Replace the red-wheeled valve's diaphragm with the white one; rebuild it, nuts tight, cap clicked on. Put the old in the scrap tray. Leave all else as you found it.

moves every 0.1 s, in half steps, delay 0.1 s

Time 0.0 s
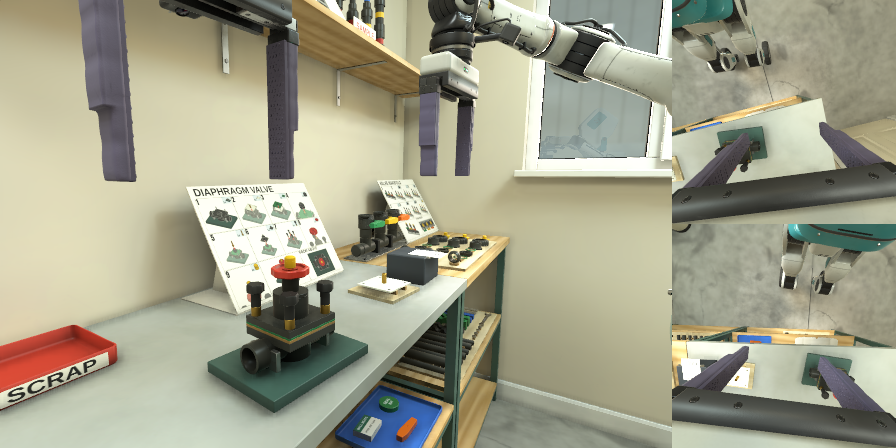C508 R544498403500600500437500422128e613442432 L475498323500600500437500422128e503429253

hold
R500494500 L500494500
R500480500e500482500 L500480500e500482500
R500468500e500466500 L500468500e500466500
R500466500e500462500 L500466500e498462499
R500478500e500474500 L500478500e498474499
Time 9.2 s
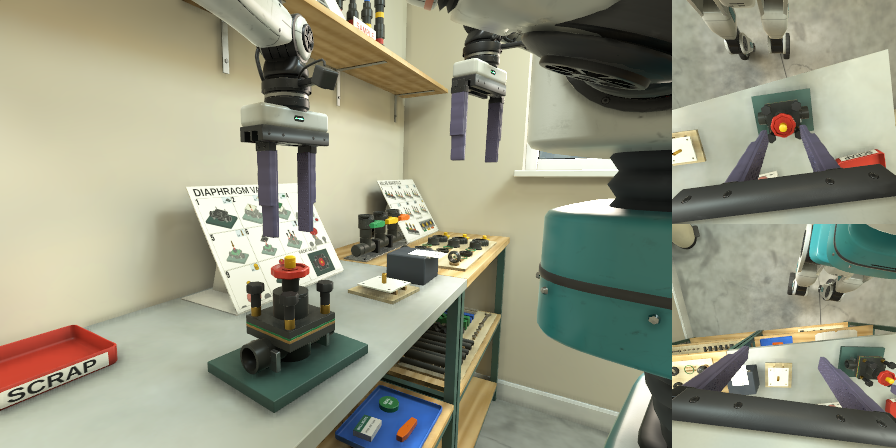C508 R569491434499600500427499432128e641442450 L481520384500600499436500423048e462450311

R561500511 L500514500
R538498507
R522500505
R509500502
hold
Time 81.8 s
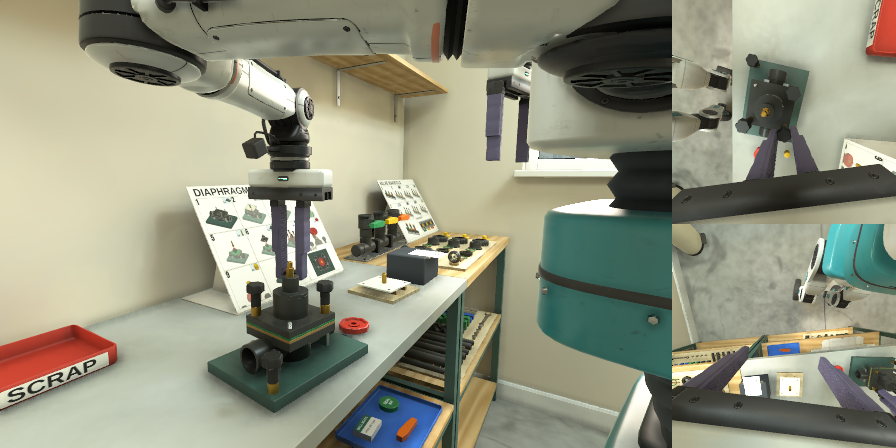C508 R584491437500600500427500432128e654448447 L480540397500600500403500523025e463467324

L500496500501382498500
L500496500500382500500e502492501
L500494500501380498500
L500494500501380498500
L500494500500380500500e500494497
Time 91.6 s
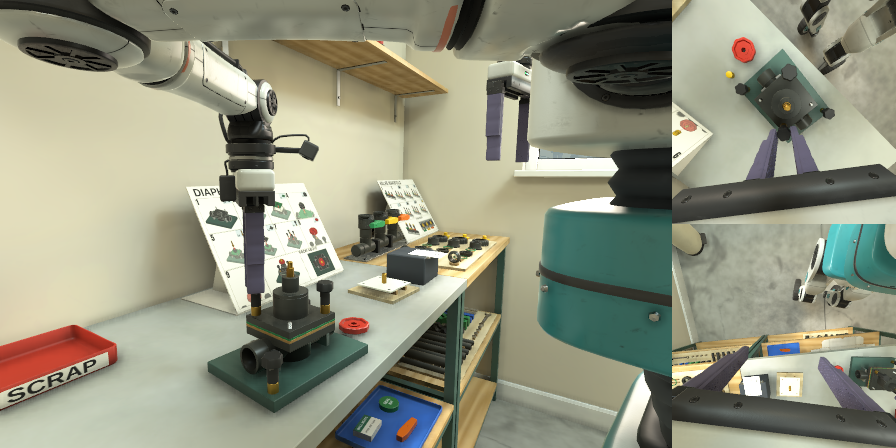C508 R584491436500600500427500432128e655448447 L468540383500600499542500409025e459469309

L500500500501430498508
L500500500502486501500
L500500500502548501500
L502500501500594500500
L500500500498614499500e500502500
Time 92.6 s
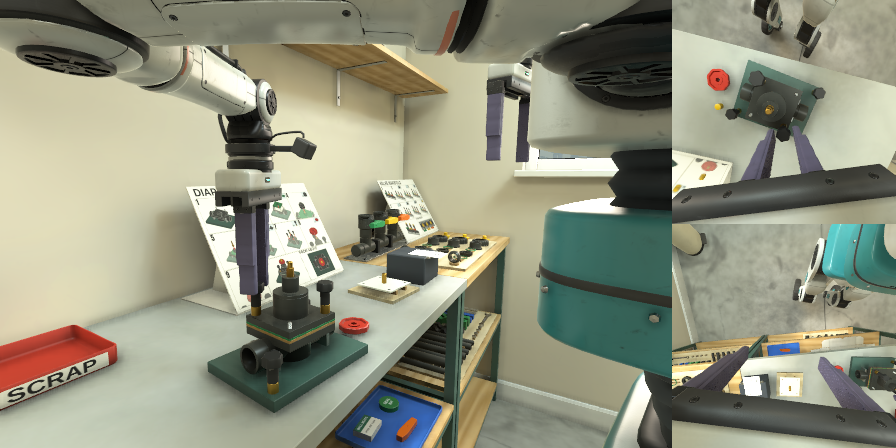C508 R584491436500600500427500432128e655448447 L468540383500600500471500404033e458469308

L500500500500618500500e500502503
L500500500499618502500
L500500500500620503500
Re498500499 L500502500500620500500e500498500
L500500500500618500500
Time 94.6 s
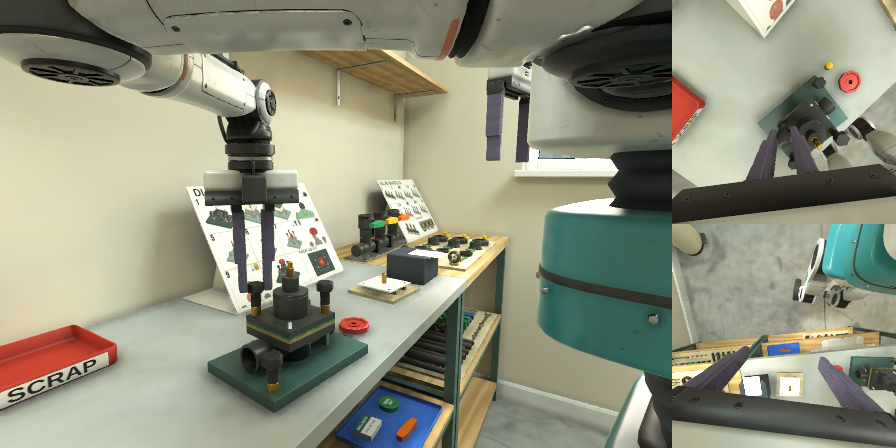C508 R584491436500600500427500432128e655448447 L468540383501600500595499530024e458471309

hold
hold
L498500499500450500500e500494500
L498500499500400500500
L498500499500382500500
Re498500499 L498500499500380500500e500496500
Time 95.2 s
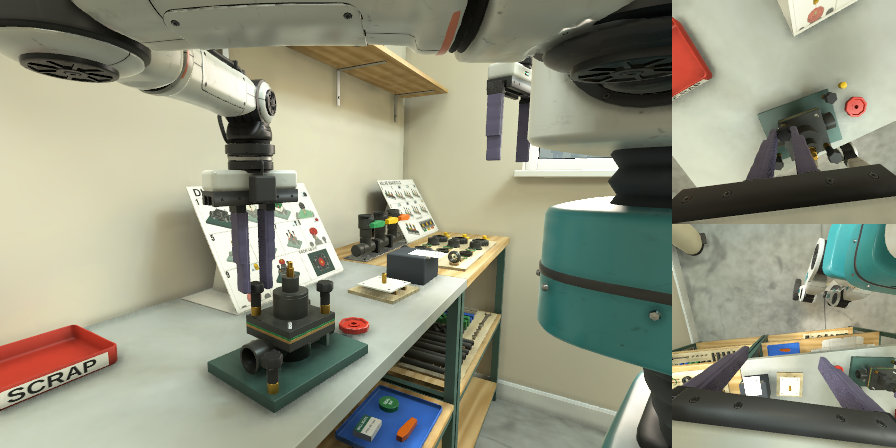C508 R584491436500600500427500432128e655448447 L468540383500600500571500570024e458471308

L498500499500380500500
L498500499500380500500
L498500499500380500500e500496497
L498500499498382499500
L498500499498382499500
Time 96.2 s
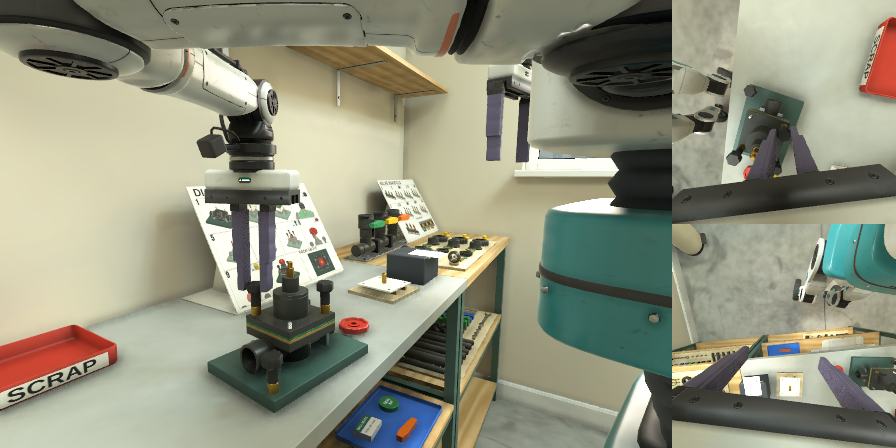C508 R584491436500600500427500432128e655448447 L468540383500600500401499512024e458470308

L498500499500382497500
L498500499500380497500e500498500
Re499506502 L498500499501380498500
L498500499501380498500e500496497
L498500499501380498500
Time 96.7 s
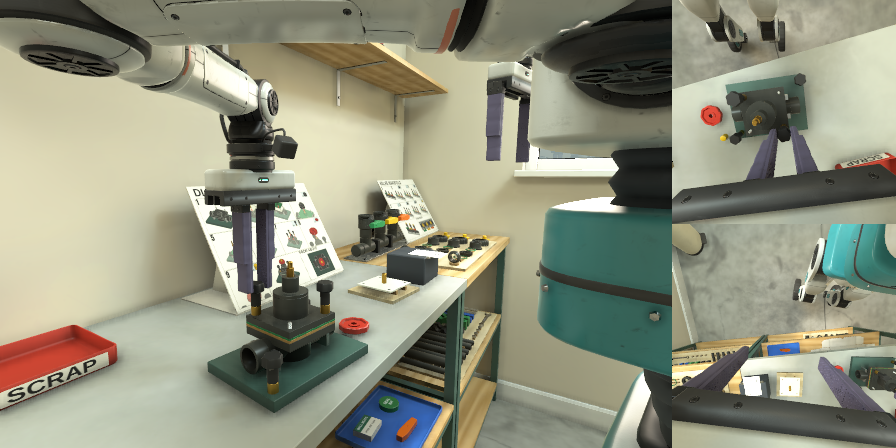C508 R584491436500600500427500432128e655448447 L468540383499600500445499416024e459470309

L498500499501380498500
L498500499501382498500e500498497
L498500499501382498500
L498500499501380498500e500496497
L498500499500388500510
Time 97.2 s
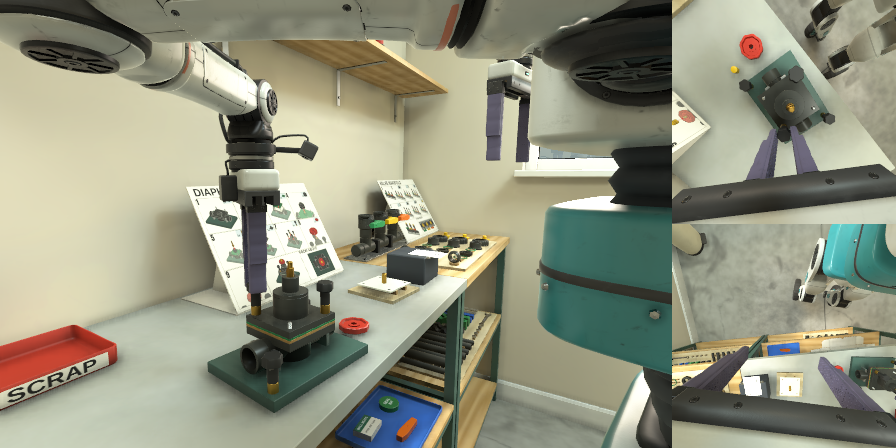C508 R584491436500600500427500432128e655448447 L468540383500600499551499414024e459469309

L498500499500432500508
L498500499502484501500
L500500500502546501500
L502500501500596500500e500500500
L502500501500616500500
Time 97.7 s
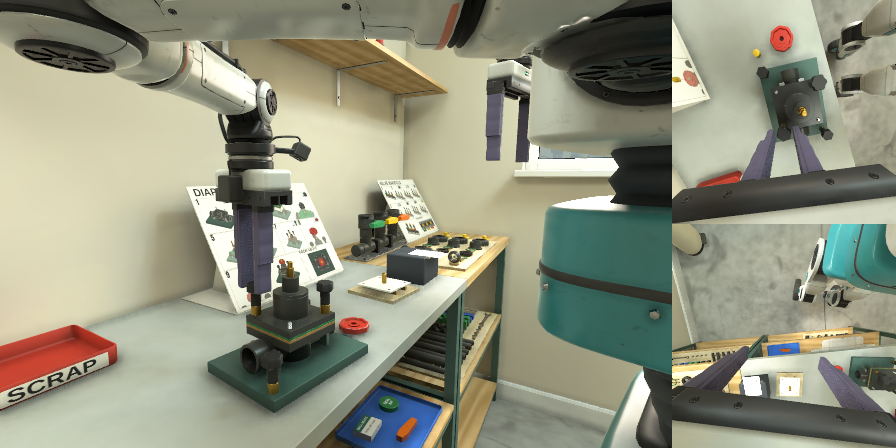C508 R584491436500600500427500432128e655448447 L468540383500600500565500424032e458469308

L500500500500618500500
L501500498500618500500e500500500
L500500500499618502500
L500500500499618502500
L500502500500620500500e501500498
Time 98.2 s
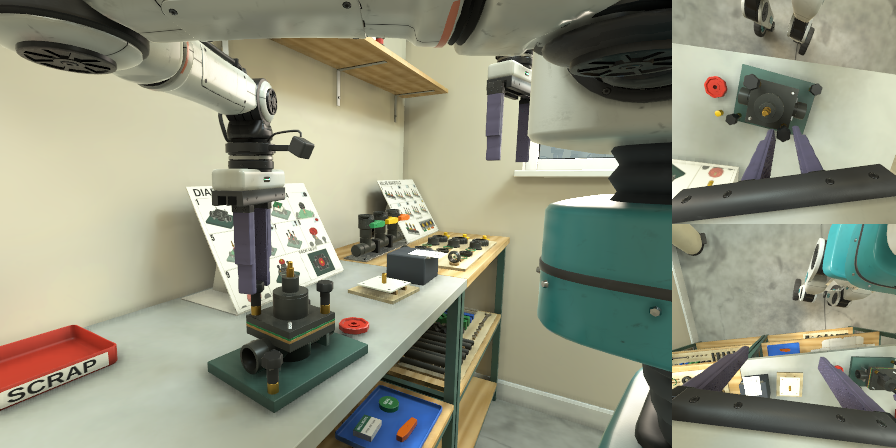C508 R584491436500600500427500432128e655447447 L468540383500600500461500408032e458469308

L500500500500620500500
L500498500500618500500
L500498500500618500500e500496503
L500502500499618502500
L500500500500618500500
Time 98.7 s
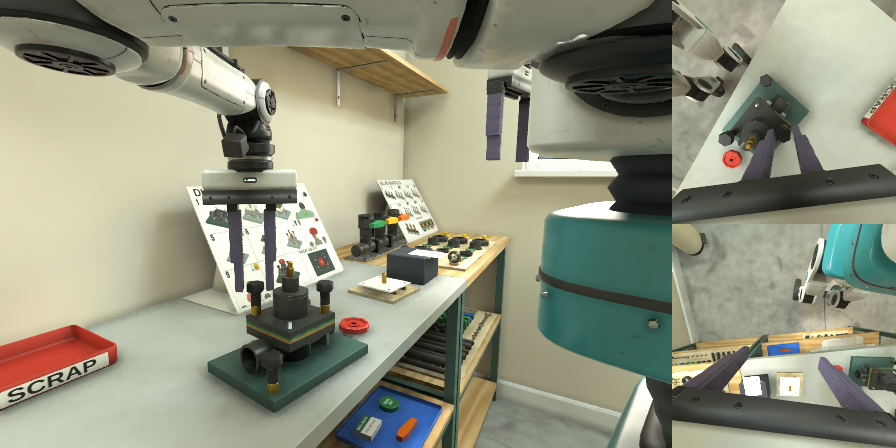C508 R584491436500600500427500432128e654449447 L468540383500600500400500495032e458470308

L500500500500618500500
L500500500502618501500e500496500
L500500500502620501500
L500500500500620500500
L500502500499618502500
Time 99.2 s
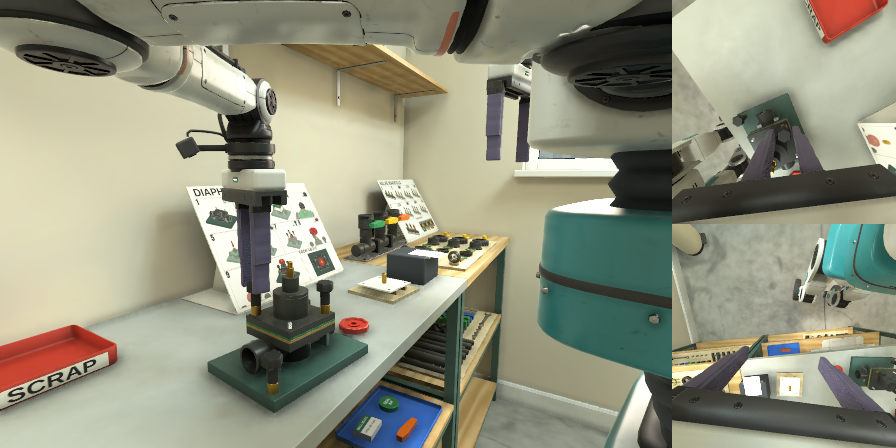C508 R584491436500600500427500432128e654448447 L468540383500600500452500588032e458470308

L500500500500618500500e500500500
L500500500500618500500
L500500500502618501500
L500500500502618501500e500500497
L498500499500618500500
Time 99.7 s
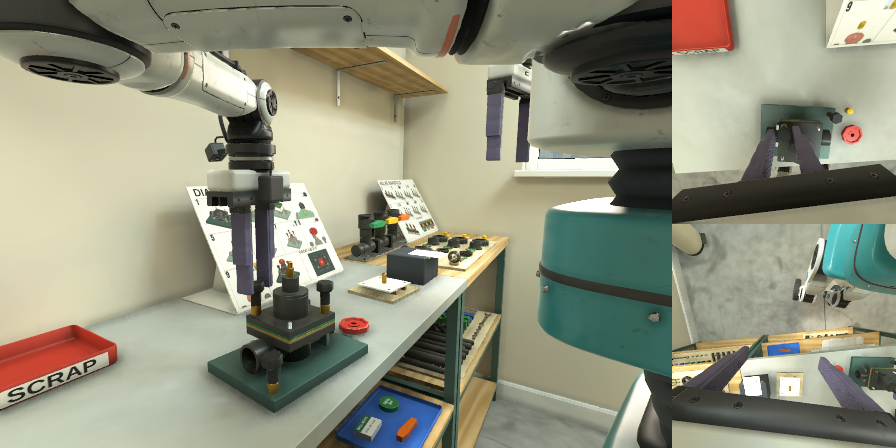C508 R584491436500600500427500432128e655448447 L468540383500600500557500582032e458471309

L500500500500612500483
L502500501500572500500
L500500500500526500500
L500500500500504500500
hold
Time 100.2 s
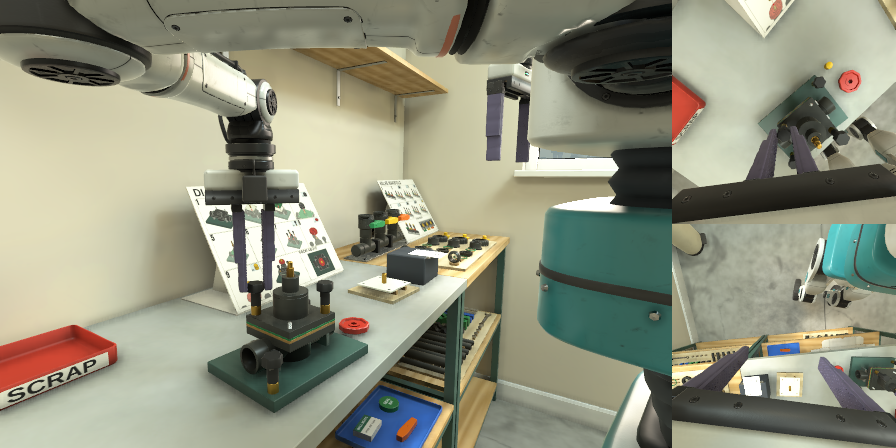C508 R584491436500600500427500432128e655448447 L468540383500600500595500531024e458471308

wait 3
Re498500499 L498500499500450500500e500492500
L498500499500400500500
L498500499500382500500
L498500499500382500500e500500500
L498500499500382500500
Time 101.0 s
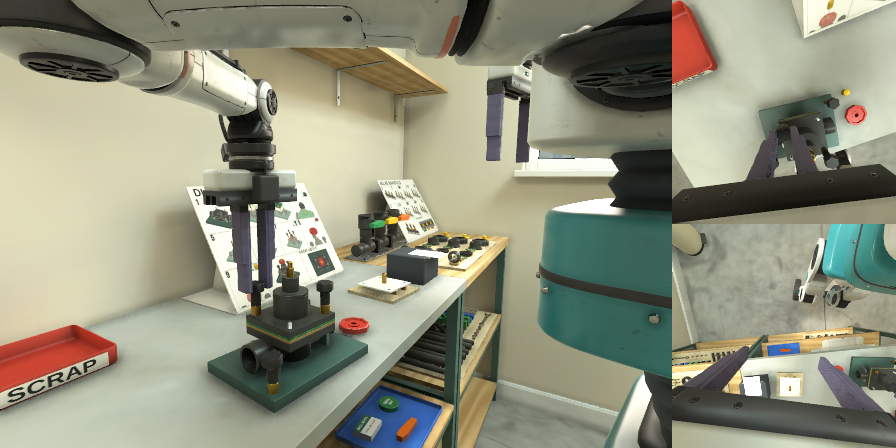C508 R584491436500600500427500432128e655448447 L468540383500600500562500578024e458471308

L498500499500380500500e500496500
L498500499500380500500
L498500499500380500500
Re498500499 L498500499501380498500e500496497
L498500499501382498500
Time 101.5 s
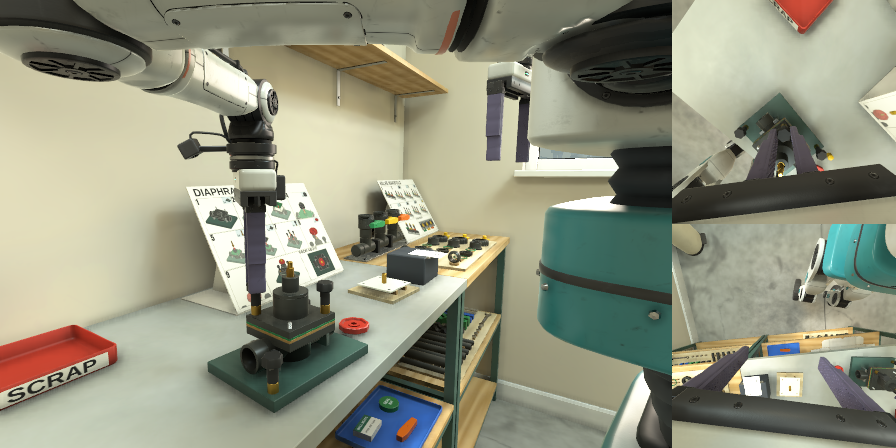C508 R584491436500600500427500432128e655447447 L468540383500600500457500590024e458471309

L498500499500382500500
L498500499500380500500e500496497
L498500499500380500500
L500500497498380499500
L500500497498382499500e500500500
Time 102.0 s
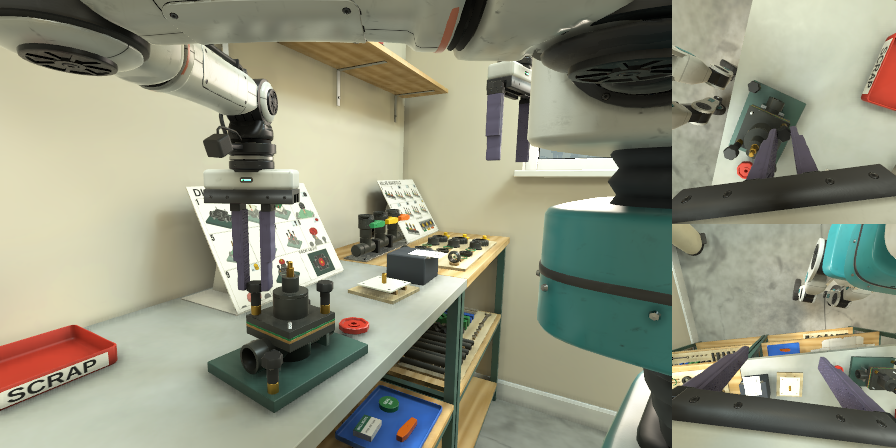C508 R584491436500600500427500432128e655447447 L468540383500600500400500501024e458470309

Re496506502 L500500497501382498500
L500500497501380498500e500496497
L500500497500380497500
L500500497500382497500
L501500498501382498500e500498500
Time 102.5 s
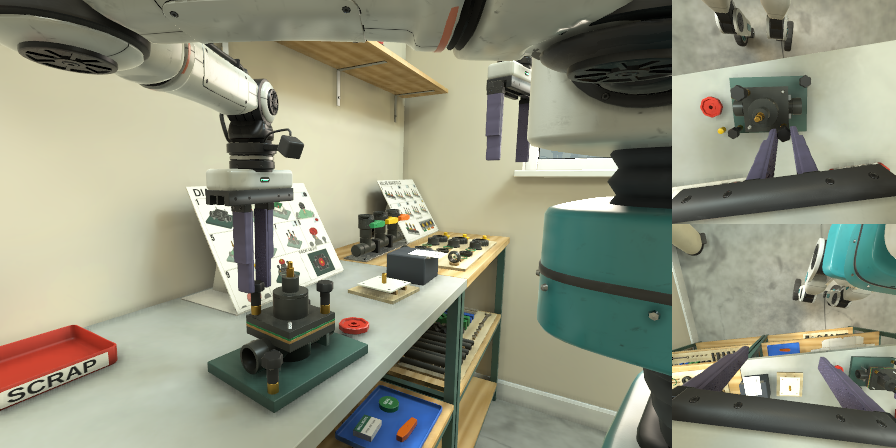C508 R584491437500600500427500432128e655448447 L468540383499600500455500411024e458469309

L501500498501380498500
L500500500501380498500e500496497
L500500500501380498500
L500500500500390500510
L500500500500432500508
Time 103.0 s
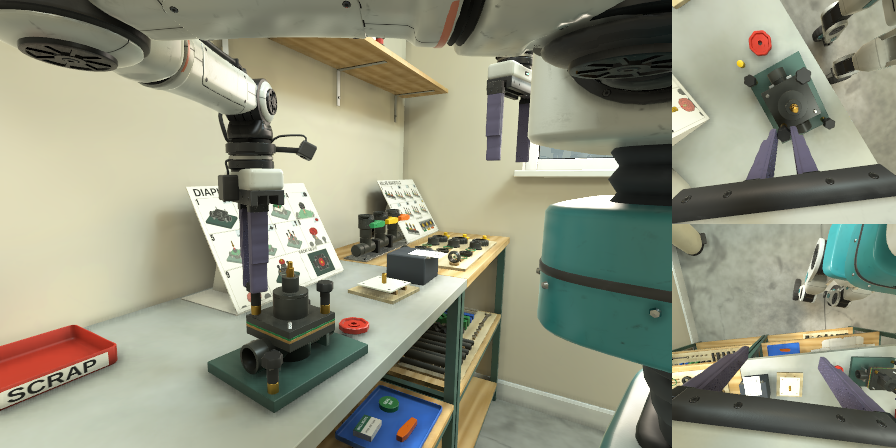C508 R584491436500600500427500432128e655447447 L468540383500600500561500421024e458469309

L500500500500484500500
L500500500500546500500e501494496
L500500500500596500500
L500498500500616500500
L500498500500618500500e498498499
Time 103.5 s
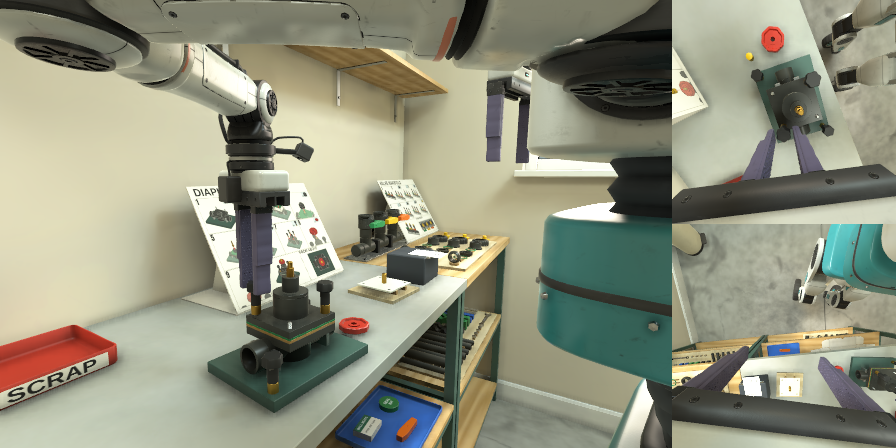C508 R584491436500600500427500432128e654449447 L468540383500600500556500417032e459469309

L500502500500618500500
L500502500500618500500
L500502500500618500500
L500498500500620500500e501498498
L500500500500620500500
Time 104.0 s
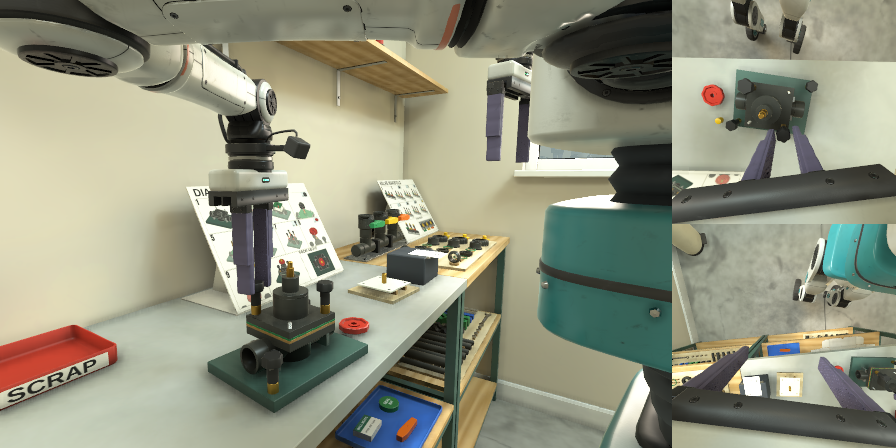C508 R584491436500600500427500432128e655448447 L468540383500600500451500413032e458470308

L500500500500618500500
L500498500500618500500e500494500
L500500500500618503500
L502500501502618501500
L500502500500618500500
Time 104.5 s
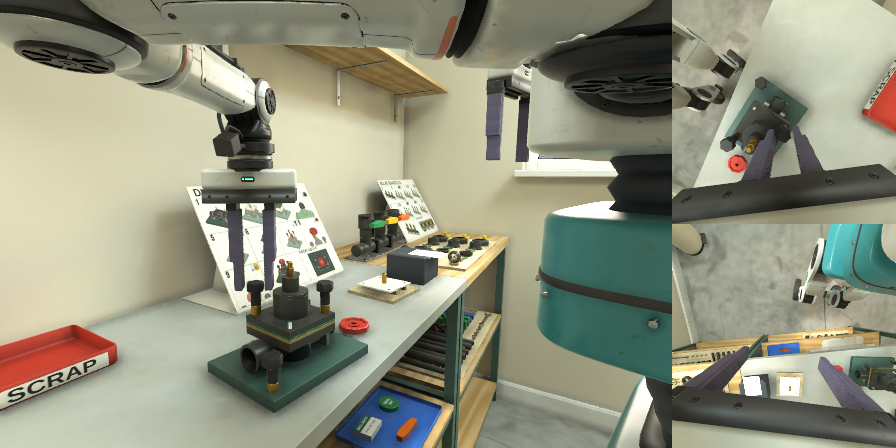C508 R584491436500600500427500432128e654449447 L468540383500600500400500506032e459469308

L498500499499618502500e500496500
L500500500499620502500
L502500501500620500500
L500502500500618500500
L498500499500618500500e500498497
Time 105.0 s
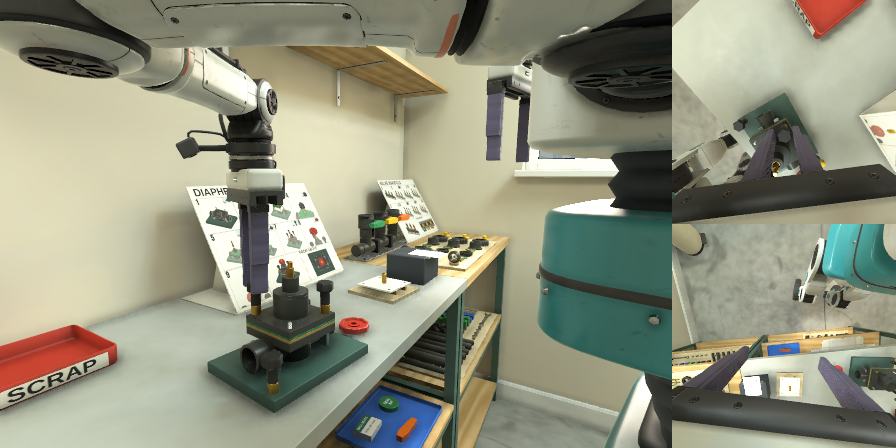C508 R584491436500600500427500432128e654448447 L468540383500600500462500592032e458470309

L500500500500618500500
L499498502502618501500
L500500500500618500500
L500500500500618500500e500498500
L500500500500612500483
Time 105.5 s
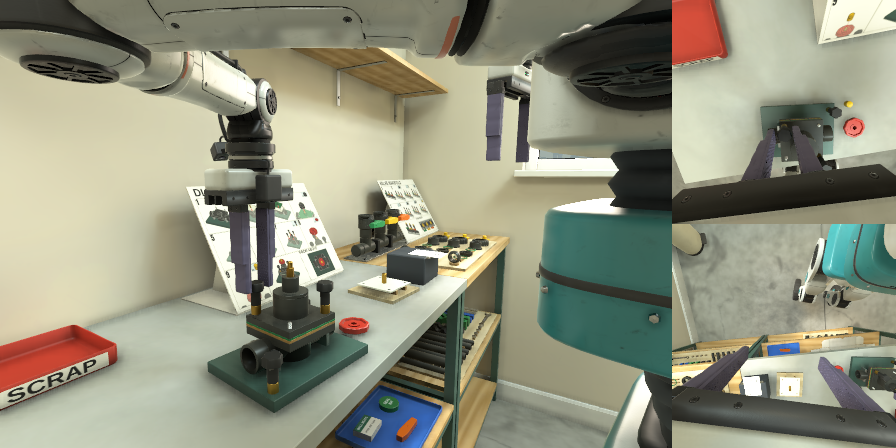C508 R584491436500600500427500432128e654448447 L468540383500600500566500576032e458471309

L500500500500572500500
L500502500500526500500
hold
hold
hold
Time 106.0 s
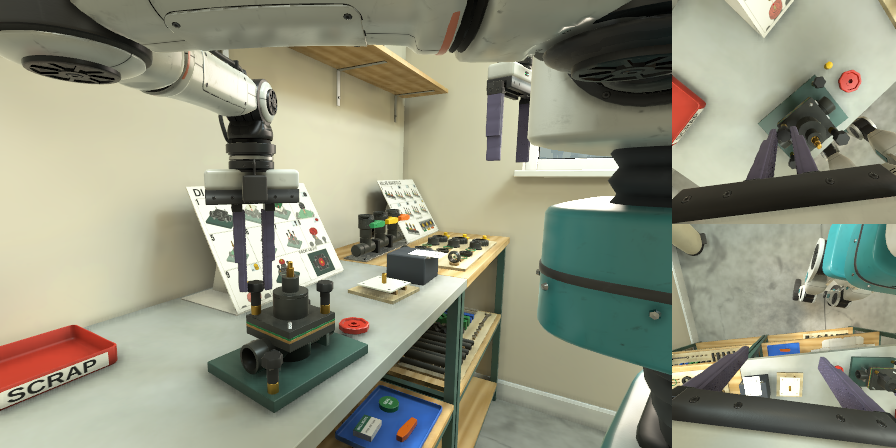C508 R584491436500600500427500432128e655448447 L468540383500600500595500531024e458471309

hold
hold
L498500499500450500500
Re498500499 L498500499500402500500e501494498
L498500499500384500500
L498500499500380500500
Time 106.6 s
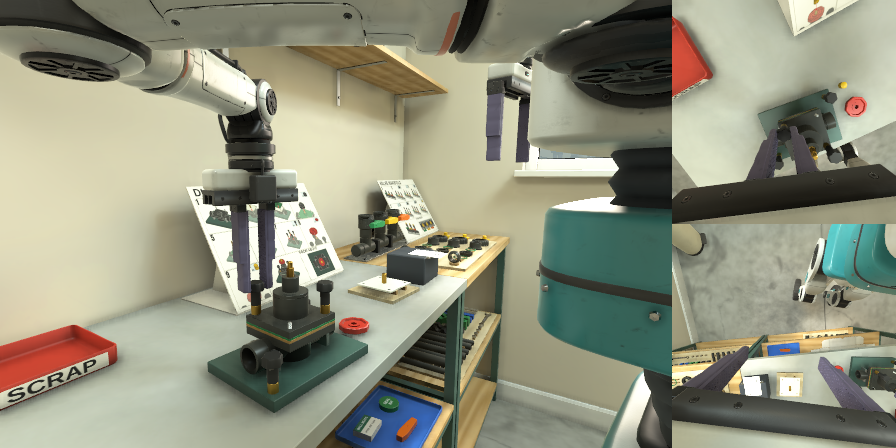C508 R584491436500600500427500432128e655448447 L468540383500600500571500570024e458471309

L498500499500380500500
L498500499500382500500e500496497
L498500499500382500500
L498500499500380500500
Re498500499 L498500499500380500500e500496500
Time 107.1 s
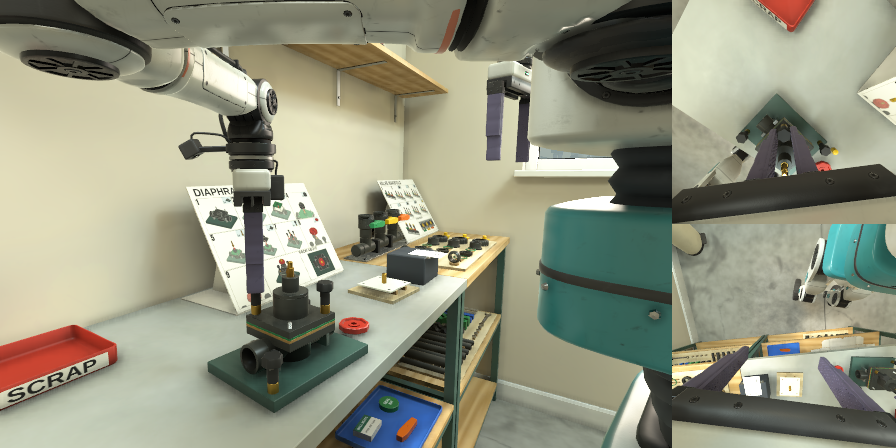C508 R584491436500600500427500432128e655447447 L468540383500600500468500595024e458470309

L498500499500380500500
L498500499500380500500
L498500499500382500500e500498497
L498500499500382500500
L498500499500380500500e500496497
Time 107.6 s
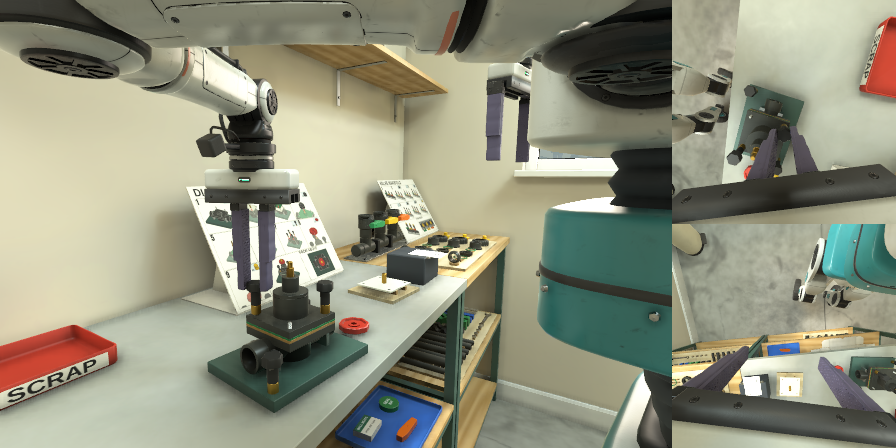C508 R584491436500600500427500432128e655447447 L468540383500600500401500513024e458470309

L498500499500380500500
L498500499500380500500
L498500499500382500500e500496497
Re496506502 L498500499500382500500
L498500499500380500500e500496497
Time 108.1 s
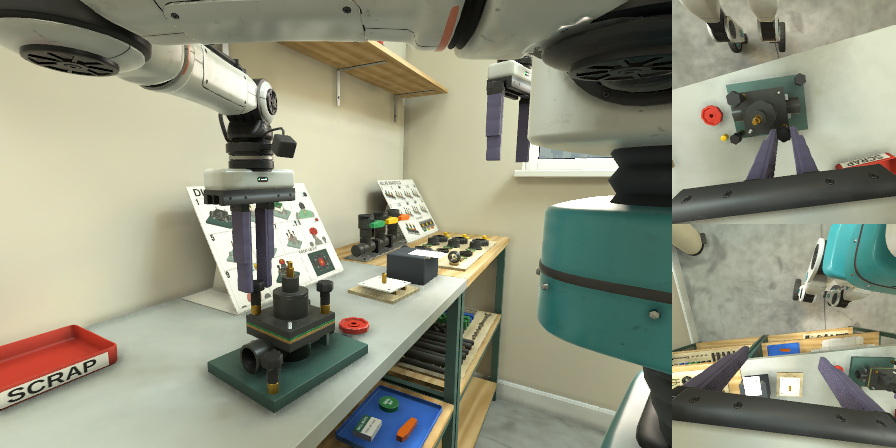C508 R584491436500600500427500432128e655447447 L468540383500600500445500416024e459470309

L498500499500380500500
L498500499500380500500
L500500500500380500500e500496497
L500500500500382500500
L500500500500390500510
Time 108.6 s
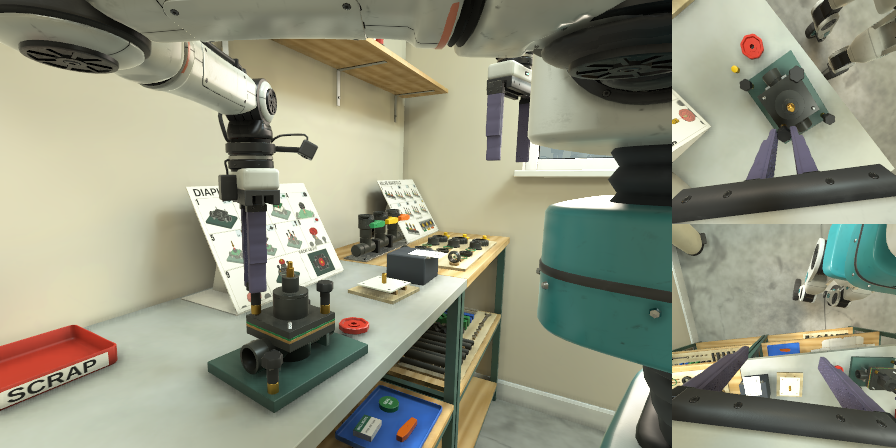C508 R584491436500600500427500432128e655448447 L468540383500600500552500414024e459469309

L498500499500432500508
L498500499502484501500e501494496
L500500500502546501500
L502498501500596500500
L502498501500616500500e500496503
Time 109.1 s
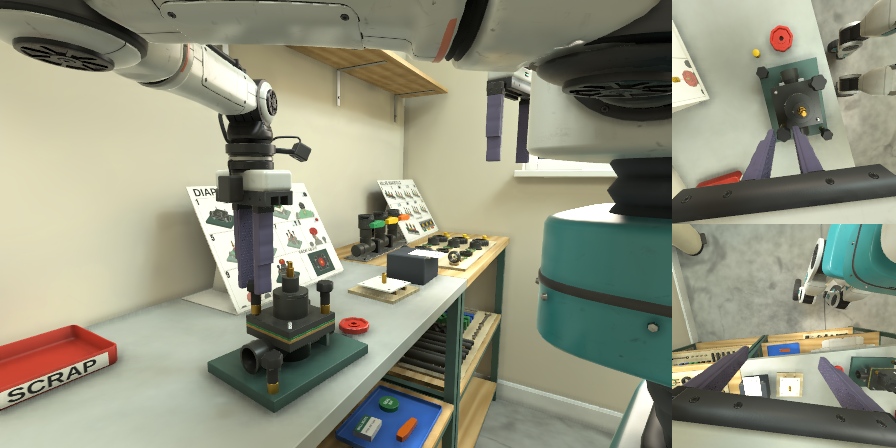C508 R584491436500600500427500432128e654449447 L468540383500600500565500424032e459469308

L501502498500618500500
L500500500500618500500
L500500500500618500500
L500500500499620502500e500498503
L500500500499620502500
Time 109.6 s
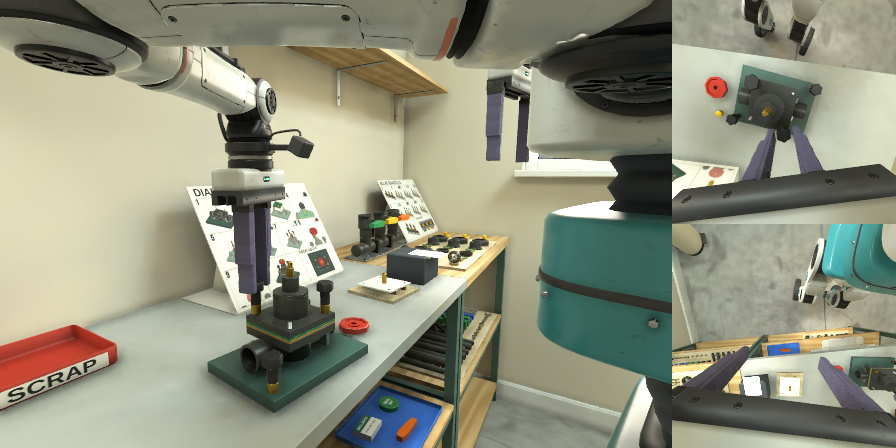C508 R584491436500600500427500432128e654449447 L468540383500600500461500408032e458470308

L500500500500618500500
L500502500500618500500e500502500
L500500500500618500500
L500500500500618500500
L500500500500618500500e500500500
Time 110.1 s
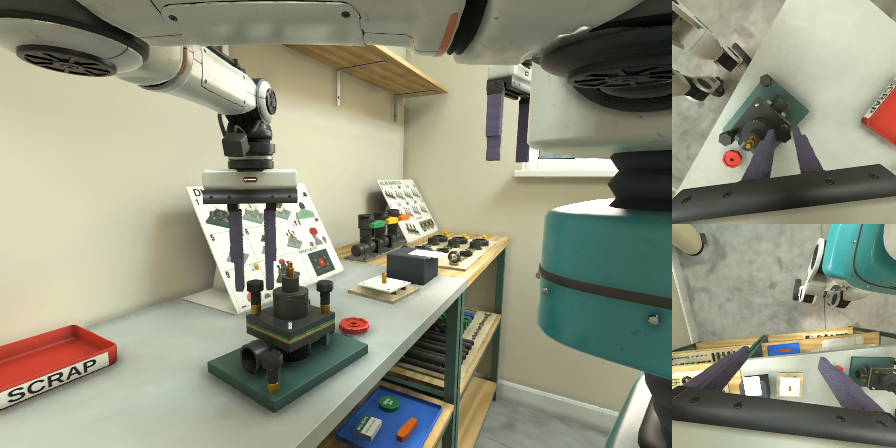C508 R584491436500600500427500432128e654448447 L468540383500600500400500495032e458470308

L500500500502618501500
L500500500502620501500
L500500500499620502500e500500500
L499500502499618502500
L499500502500618500500
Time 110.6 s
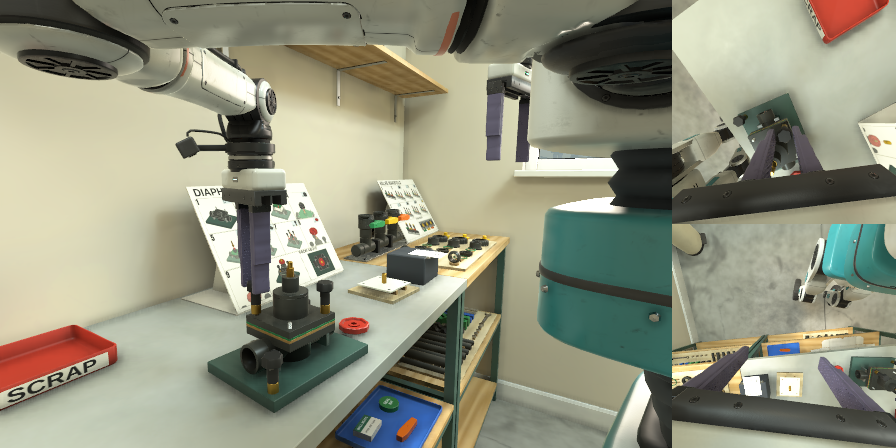C508 R584491436500600500427500432128e655448447 L468540383500600500452500588032e458470308

L500500500500618500500e500498497
L500500500502618501500
L500500500502618501500
L500500500500618500500
Re498500499 L500500500500620500500e500498500
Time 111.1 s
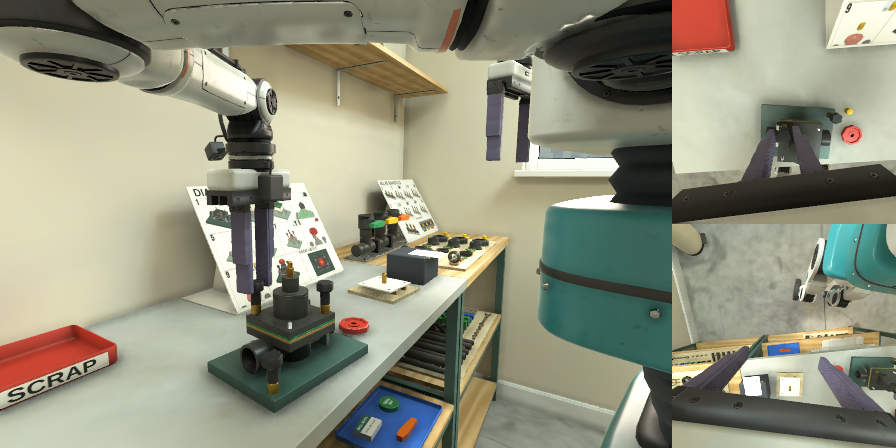C508 R584491436500600500427500432128e655448447 L468540383500600500557500582032e458471308

L500500500500612500484
L500500500500570500500
L500500500500526500500
hold
hold
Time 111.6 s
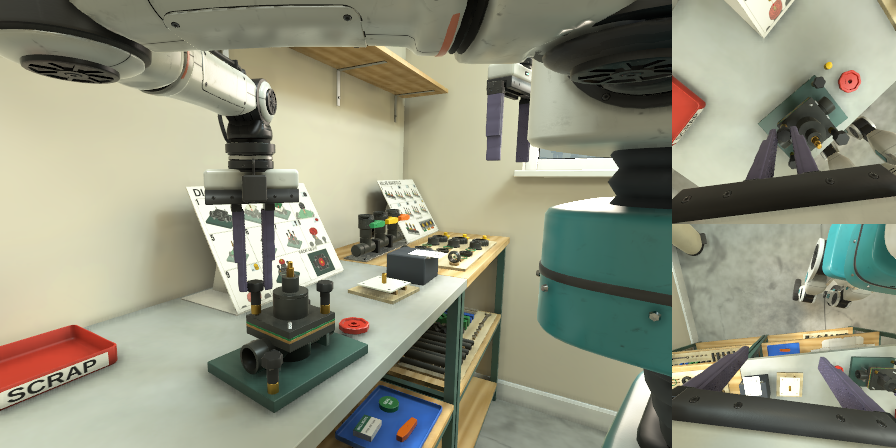C508 R584491436500600500427500432128e655448447 L468540383500600500595500530025e458471309

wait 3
L498500499500450500500
Re498500499 L498500499500400500500e500494500
L498498499500382500500
L498498499500382500500
L498498499500382500500
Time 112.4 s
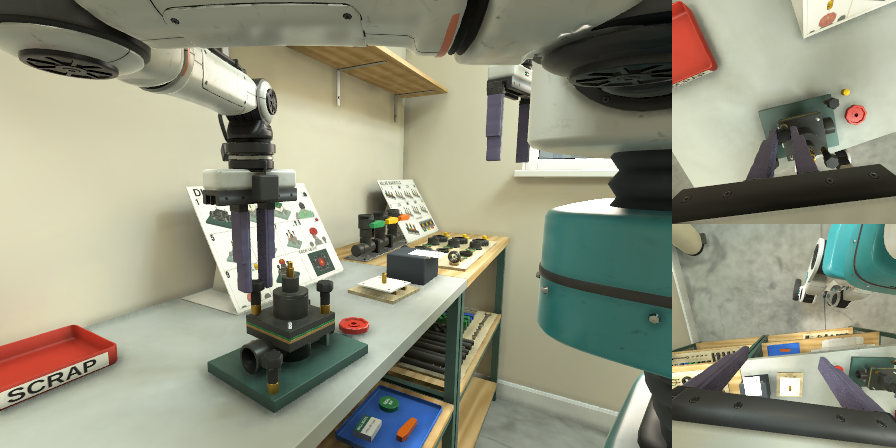C508 R584491436500600500427500432128e655448447 L468540383500600500562500578024e458470308

L498498499500380500500e500496500
L498498499500380500500
L498498499500380500500
Re498500499 L498496499500380500500e500494500
L498496499501380498500
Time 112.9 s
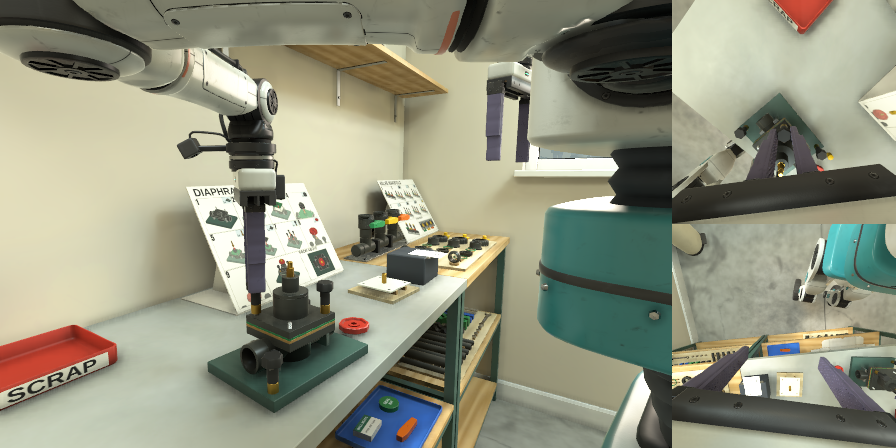C508 R584491436500600500427500432128e655447447 L468540383500600500457500590024e458471309

L498496499501382498500
L498496499500382500500e500496500
Re497506503 L498496499500380500500
L498496499500380500500e500494500
L498496499500380500500
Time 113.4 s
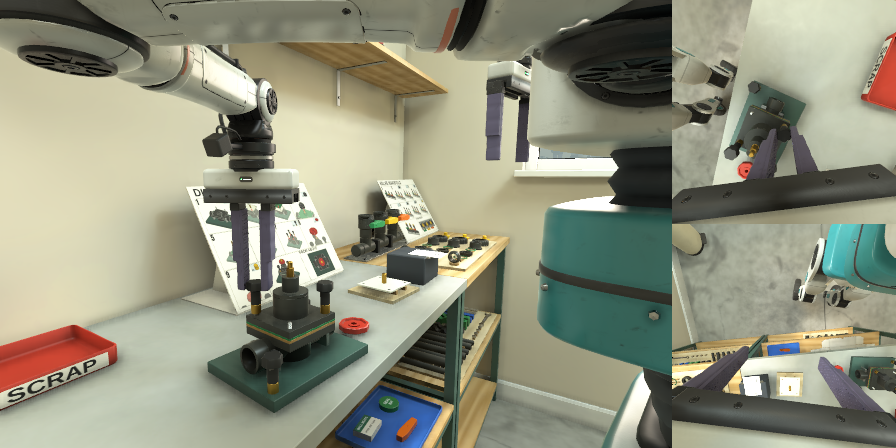C508 R584491436500600500427500432128e655448447 L468540383500600500400500501024e458470308

L498494499500380500500
L498494499500382500500e500496500
L498494499500382500500
L498494499501380498500e501492498
L498494499501380498500
